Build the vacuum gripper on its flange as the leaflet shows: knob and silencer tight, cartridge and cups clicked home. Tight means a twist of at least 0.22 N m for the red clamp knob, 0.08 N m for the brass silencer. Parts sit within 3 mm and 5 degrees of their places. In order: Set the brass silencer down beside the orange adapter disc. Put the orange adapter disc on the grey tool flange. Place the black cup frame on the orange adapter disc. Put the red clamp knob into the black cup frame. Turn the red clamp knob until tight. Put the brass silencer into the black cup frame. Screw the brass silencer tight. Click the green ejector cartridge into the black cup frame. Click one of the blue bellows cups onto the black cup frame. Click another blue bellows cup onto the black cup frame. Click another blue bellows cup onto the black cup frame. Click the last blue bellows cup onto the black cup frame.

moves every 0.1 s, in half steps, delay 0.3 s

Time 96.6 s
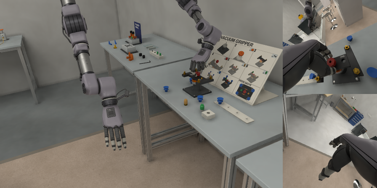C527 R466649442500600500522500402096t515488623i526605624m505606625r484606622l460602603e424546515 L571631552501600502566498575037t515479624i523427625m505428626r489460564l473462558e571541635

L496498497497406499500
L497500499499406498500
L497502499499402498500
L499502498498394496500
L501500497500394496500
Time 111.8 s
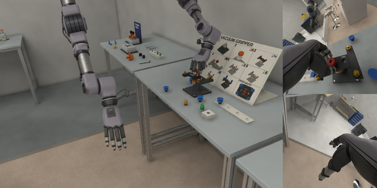C527 R465649443500600500522500402096t515488623i526605624m505606625r484606622l460602603e424546515 L571631552501600499576500565039t515479624i523424625m505426625r488459561l473461555e571542633

L500500500500508500500t500500499i499506500m500501500
L500500500500524500500t502488496i500505498m500507498r500499499l500500499
L502502499500542500500t503475490i499512496m500513496r500500497l500500497
L502500499500552500500t503469488i499515495m500514496
L501498497500554500500t503469486i499517494m500511496r500500497l500500497
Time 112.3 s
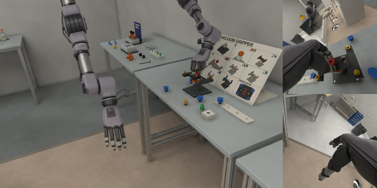C527 R466649442500600500522500402096t515488623i526605624m505606625r484606622l460602603e424546515 L571630552501600499580500560029t515473625i522431626m505425625r489460566l473463559e571543631

L499498498500554500500t501470487i499518494r500500497l500500498
L500498500502552499500r500500497l500500498
L500498500503542501500t497471487r500500497l500500498
L499498498500530500500r500499497l500499498
L499498498500522500500
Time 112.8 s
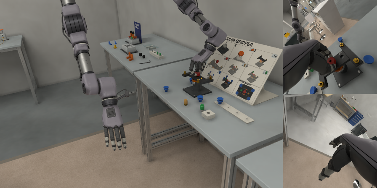C527 R466649442500600500522500402096t515488623i526605624m505606625r484606622l460602603e424546515 L572631552500600498598501521022t520468623i522431625m505432623r489460561l473463555e568551621

L499498498502520499500t495471488r500499498l500499498
L500500500500492500500
L500500500
Lt495471487r500499499l500499499
hold
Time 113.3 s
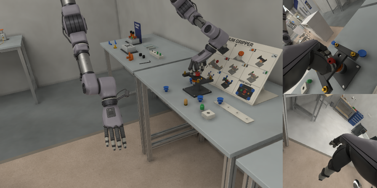C527 R466649442500600500522500402096t515488623i526605624m505606625r484606622l460602603e424546515 L572631552499600499600501499021t520468623i522432625m505432623r488459557l473461552e566553618

hold
L498500496500514500500t496469486i499518494m500514495r500499499l500499500
L498498496500524500500t496469485
L499498498500528500500i499519494
L500498500500526500500
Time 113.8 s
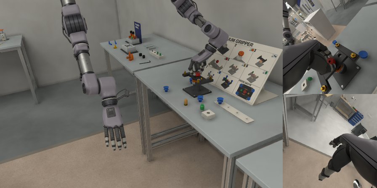C527 R466649442500600500522500402096t515488623i526605624m505606625r484606622l460602603e424546515 L572631552499600498600501506022t518468623i522432625m505430624r488458556l472460551e567553618

L498498501500518500500
hold
hold
hold
L499500503500500500500t498483494i499510497m500507498
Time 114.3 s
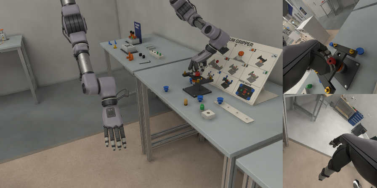C527 R466649442500600500522500402096t515488623i526605624m505606625r484606622l460602603e424546515 L572631552499600498599501488022t515468623i522431625m505432623r488457555l472460551e564556614

Lt501500500i500501500m500501500
L499500503500500500500t500501500i500499500m500499500
hold
Lt499500500i500499500m500499500
Li500499500m500499500
Lt499503500i500496500m500497500
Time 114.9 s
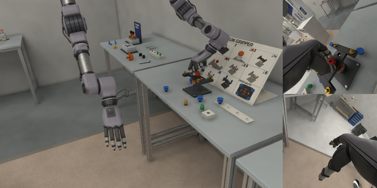C527 R466649442500600500522500402096t515488623i526605624m505606625r484606622l460602603e424546515 L572631552499600498599501489026t516471624i523430625m505430624r488457555l472460551e565555615

Lt499503499i500497500m500496500
Li500499500m500498500
Lt500504500i500501500r500502504l500501503
Lt500504501m500500501r500503506l501502505
Lt500504501r500503507l501502506
Lm500501501r500501506
